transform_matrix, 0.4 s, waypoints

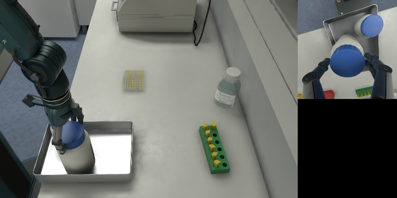R 370 -178 143, 0 0 -100, 20 98 0, 76, tips 0 -46 122, 10 45 124, -10 44 123. Camera 566 -572 689, 0 69 -72, 100 1 1
matrix: -0.980 0.199 -0.001 0.370 0.199 0.980 -0.001 -0.178 0.001 -0.001 -1.000 0.143; gripper: 0.076; thumb: 0.000 -0.046 0.122; index: 0.010 0.045 0.124; middle: -0.010 0.044 0.123

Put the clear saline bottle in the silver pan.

matrix: -0.980 0.199 -0.001 0.370 0.199 0.980 -0.002 -0.177 0.001 -0.002 -1.000 0.143; gripper: 0.077; thumb: 0.000 -0.047 0.122; index: 0.010 0.046 0.123; middle: -0.010 0.046 0.123
